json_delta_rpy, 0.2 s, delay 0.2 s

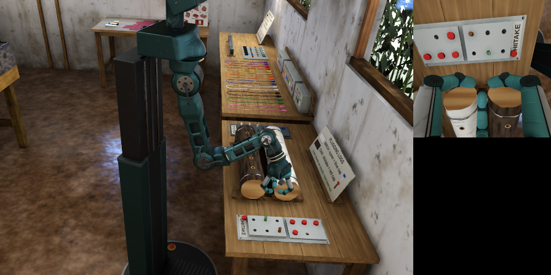R 452 62 152, -1 1 -100, -96 26 1, 25, tips 0 -21 136, 18 10 136, -18 10 136. Base. Camera 533 -1090 1063, -27 81 -51, 94 35 5

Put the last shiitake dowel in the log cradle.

{"arm": {"position": {"x": 16.8, "y": -25.7, "z": -31.4}, "rotation": {"roll": 0.0, "pitch": -0.1, "yaw": -3.8}}}
